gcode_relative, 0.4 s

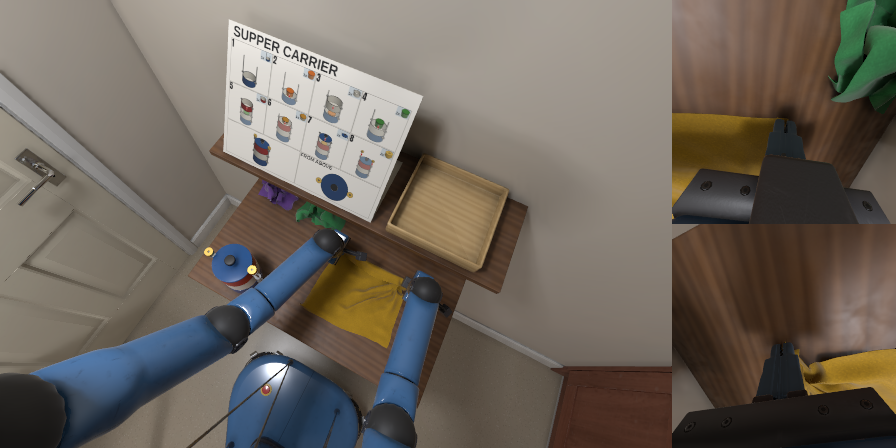R 615 -175 23, 30 3 -96, -95 4 -29, 2. L 615 82 23, 30 -6 -95, 95 -6 30, 2. Base. Camera 293 -51 1037, 36 17 -92, 47 -88 2

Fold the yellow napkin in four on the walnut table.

T1 G91 G1 X0.0 Y0.0 Z0.0 A-0.2 B0.2 C0.0 S11.8
T2 G91 G1 X0.0 Y0.0 Z0.0 A0.0 B0.0 C0.0 S17.1
